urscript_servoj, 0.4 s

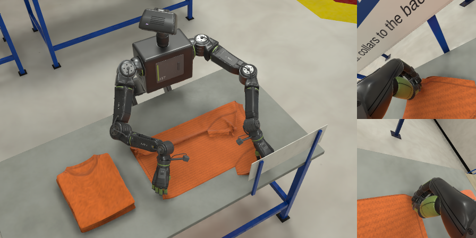R joints 53 30 -41 81 18 -92 62, 620 -285 37, 0 1 -100, 79 -61 0, 0, tips 16 45 122, 21 57 124, 4 56 124, -12 55 121, -27 56 109. L joints 87 24 -100 57 -119 54 -120, 706 206 43, 3 1 -100, -97 -24 -3, 0, tips 16 -43 122, 21 -56 125, 4 -54 124, -12 -52 122, -28 -53 109. Torso joints 352. Base. Camera 1519 -645 1721, -58 28 -77, 45 89 -1
servoj([0.9284, 0.5177, -0.7206, 1.4089, 0.3221, -1.6094, 1.0864]) # right
rq_move(255) # right
set_thumb([0.016, 0.045, 0.122]) # right
set_index([0.021, 0.057, 0.124]) # right
set_middle([0.004, 0.056, 0.124]) # right
set_ring([-0.012, 0.055, 0.121]) # right
set_little([-0.027, 0.056, 0.109]) # right
servoj([1.5201, 0.4226, -1.7512, 0.9863, -2.0849, 0.9490, -2.0980]) # left
rq_move(255) # left
set_thumb([0.016, -0.043, 0.122]) # left
set_index([0.021, -0.056, 0.125]) # left
set_middle([0.004, -0.054, 0.124]) # left
set_ring([-0.012, -0.052, 0.122]) # left
set_little([-0.028, -0.053, 0.109]) # left
set_torso([0.352])
set_base([0.000, 0.000, 0.0000])

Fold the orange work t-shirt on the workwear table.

servoj([0.9301, 0.5242, -0.7172, 1.4198, 0.3320, -1.6118, 1.0732]) # right
set_thumb([0.015, 0.043, 0.124]) # right
set_index([0.021, 0.052, 0.125]) # right
set_middle([0.004, 0.051, 0.125]) # right
set_ring([-0.012, 0.051, 0.121]) # right
set_little([-0.028, 0.053, 0.109]) # right
servoj([1.5287, 0.4354, -1.7501, 1.0119, -2.0821, 0.9584, -2.1003]) # left
set_thumb([0.017, -0.049, 0.120]) # left
set_index([0.021, -0.050, 0.123]) # left
set_middle([0.004, -0.053, 0.123]) # left
set_ring([-0.012, -0.051, 0.122]) # left
set_base([0.000, 0.000, -0.0001])
